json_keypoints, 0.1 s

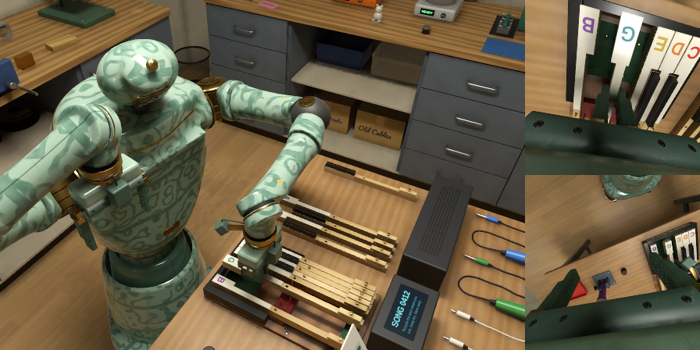R 345 -225 1106, 0 0 -100, 0 100 0, 110. L 505 -15 871, 1 0 -100, -18 98 0, 11. Base. Camera 903 -477 1707, -49 57 -66, 77 64 -1
{"right": {"points": [345.5, -224.6, 1225.5, 345.3, -289.6, 1105.5, 345.4, -159.6, 1105.5]}, "left": {"points": [504.1, -15.5, 991.4, 502.1, 0.0, 871.4, 507.8, -30.8, 871.4]}, "base": [0.0, 0.0, 0.000]}

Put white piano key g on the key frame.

{"right": {"points": [345.3, -224.5, 1225.6, 345.2, -289.5, 1105.6, 345.3, -159.5, 1105.6]}, "left": {"points": [503.6, -15.0, 985.8, 502.8, -5.0, 865.8, 506.4, -24.9, 865.8]}}
